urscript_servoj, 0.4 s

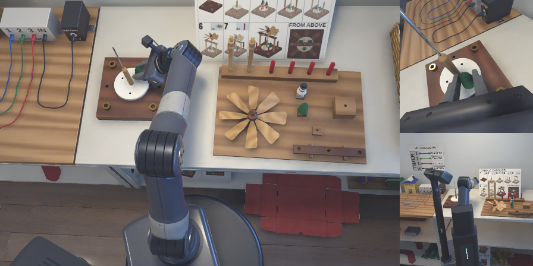R joints 23 28 78 52 75 -99, 566 -31 95, 36 67 -65, 88 -48 0, 27. Torso joints 273. Base. Camera -74 -130 1156, 34 -3 -94, -27 -96 -7
servoj([0.4015, 0.4964, 1.3571, 0.9003, 1.3170, -1.7315])
rq_move(193)
set_torso([0.273])
set_base([0.000, 0.000, 0.0000])

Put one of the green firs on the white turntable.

servoj([0.4015, 0.5044, 1.3710, 0.9046, 1.3037, -1.7493])
rq_move(213)
